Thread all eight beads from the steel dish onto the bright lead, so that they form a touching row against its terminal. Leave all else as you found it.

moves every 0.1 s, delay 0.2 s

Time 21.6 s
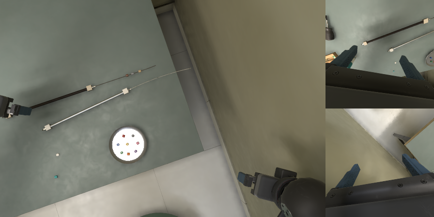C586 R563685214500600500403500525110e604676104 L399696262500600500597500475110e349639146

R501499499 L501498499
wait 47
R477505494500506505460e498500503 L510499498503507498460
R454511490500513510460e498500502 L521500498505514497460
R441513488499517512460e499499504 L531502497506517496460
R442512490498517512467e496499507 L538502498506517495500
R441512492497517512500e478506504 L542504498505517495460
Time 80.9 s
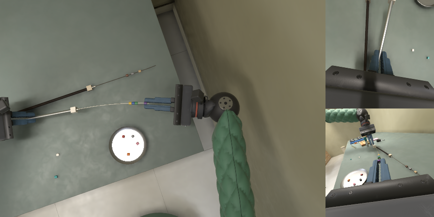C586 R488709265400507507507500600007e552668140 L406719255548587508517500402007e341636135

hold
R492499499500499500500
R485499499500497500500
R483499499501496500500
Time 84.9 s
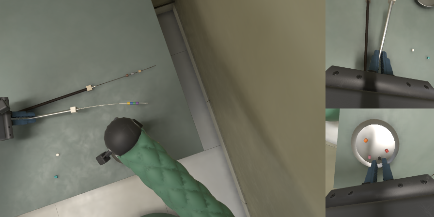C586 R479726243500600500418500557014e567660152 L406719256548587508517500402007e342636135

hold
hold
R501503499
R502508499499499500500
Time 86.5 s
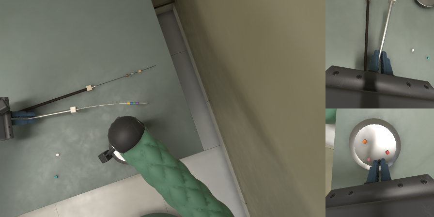C586 R479728243496600498419498558007e566661151 L406719256548587508517500401007e342636135

R494466492489513523500e501509487
R497467494489514524500
R506472503488514524500 L500498499
R514479513488514524500
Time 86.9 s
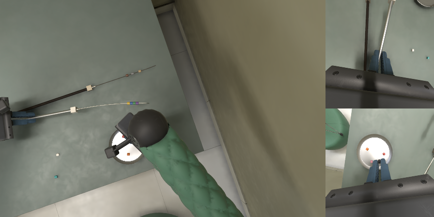C586 R477716240467593488432485572007e569665145 L406719255548587508517500402007e342636135

R520489521489514524500
R522496522489514524500
R524499524489514524500
R524499524489514523500
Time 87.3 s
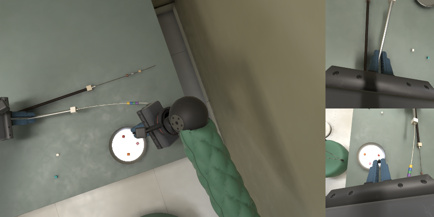C586 R483709246435574484455479587007e570668139 L406719256548587508517500402007e342636135

R523500523489514523500
R522500523489514524500
R520500521489514524500
R516499518489514523500
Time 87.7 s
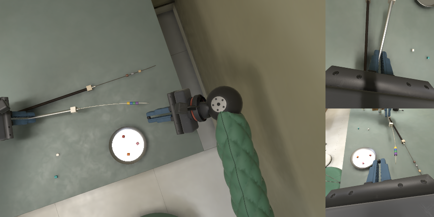C586 R494709258410542490482484597007e565669139 L406719256548587508517500402007e342636135

R509499513489514523500
R502499508490513521500
R495499504493509514500
R493498501
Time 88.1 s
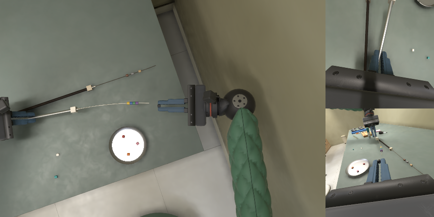C586 R498710264401514503502496600007e561668140 L406719256548587508517500402007e341636135

R494497500
R497499499
R499498499
hold
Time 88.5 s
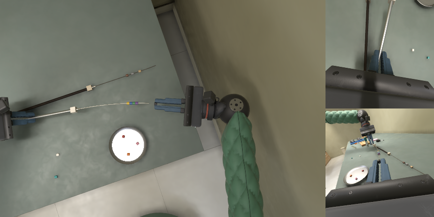C586 R495710265400506508508500600007e556668139 L406719255548587508517500402007e342636135

hold
hold
hold
hold
hold
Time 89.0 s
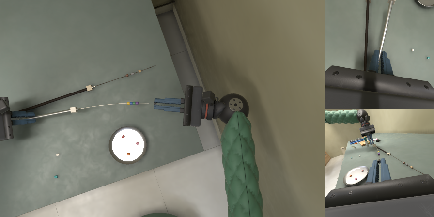C586 R495710265400506508508500600007e556669139 L406719256548587508517500402007e342636135

hold
hold
hold
hold
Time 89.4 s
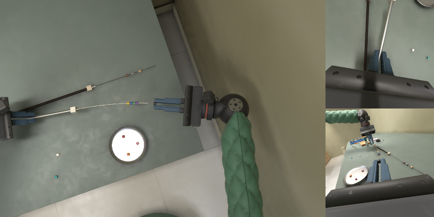C586 R495710265400506508508500600007e556669139 L406719256548587508517500402007e342636135

hold
hold
hold
hold
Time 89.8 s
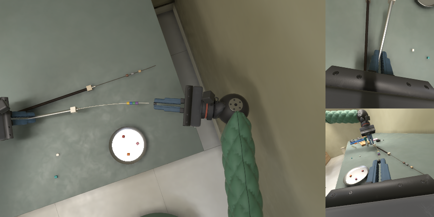C586 R495710265400506508508500600007e556669139 L406719256548587508517500402007e342636135

hold
hold
hold
hold
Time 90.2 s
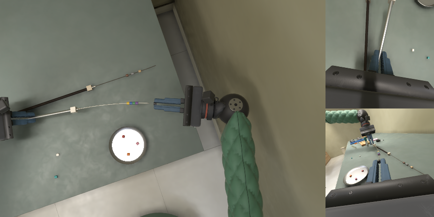C586 R495710265400506508508500600007e556669139 L406719256548587508517500402007e342636135

R499497499
R496497499
R494498499
R495499499
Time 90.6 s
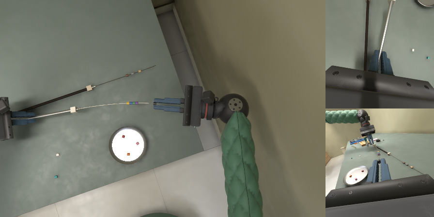C586 R494709265400506508508500600007e555668139 L406719256548587508517500402007e342636135

R496498499
R497498499
R497498499
R497498499
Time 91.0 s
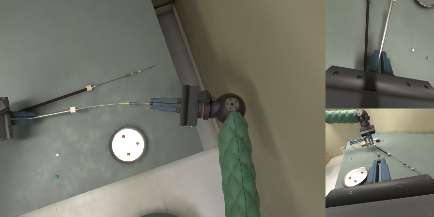C586 R492710265400506508508500600007e555668140 L406719256548587508517500402007e342636135

R497498499
R497499499
R496498499
R495498499
